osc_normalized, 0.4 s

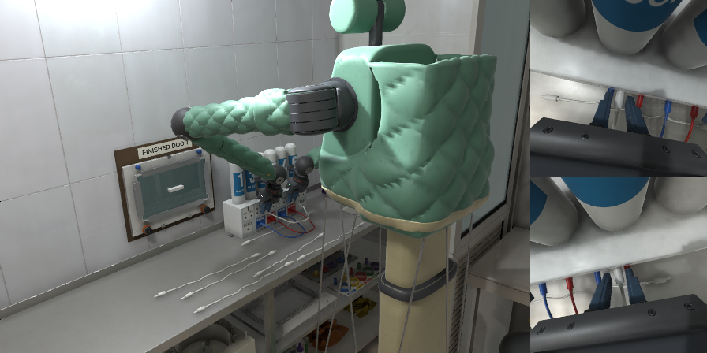R 716 -244 106, 41 4 -91, 9 -100 0, 24. L 700 -65 106, 41 3 -91, 8 -100 0, 23. Base. Camera -763 1078 880, 75 -59 -31, -63 -78 -4

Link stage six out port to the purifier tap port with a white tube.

[-0.022, -0.029, 0.087, 0.001, 0.004, 0.000, 0.57, -0.029, 0.030, 0.085, 0.000, 0.000, 0.000, 0.58, -0.002, 0.000, -0.001]
